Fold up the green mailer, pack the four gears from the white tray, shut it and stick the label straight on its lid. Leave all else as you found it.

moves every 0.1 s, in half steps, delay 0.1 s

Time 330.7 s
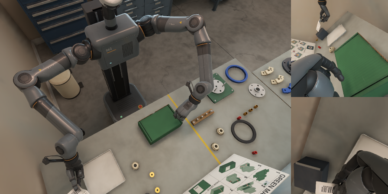C562 R427717247529525408485596522000t517540623i524551625m506550623r486543557e365662353 L556722337504599490577504564020t517479624i526428625m506456575r487460567e571644437

R566490567503504497500t501506498m500497498
R566490565503504497500t501507498i500495499
R566490565503506497500t502506498i500496499
R566492565503506497500m500498499
R566490565504506499500
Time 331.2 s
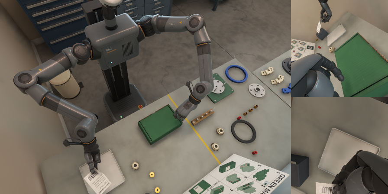C562 R444715265525527407489596525000t517539623i524551625m506550622r486543557e367662352 L556722337504599490577504564020t517479624i526428625m506456575r487460567e571644437

R566492567504506499500i500498499
R564492567503506497500
R564494567
R566496565503504497500
R566498565503506497500e547514471
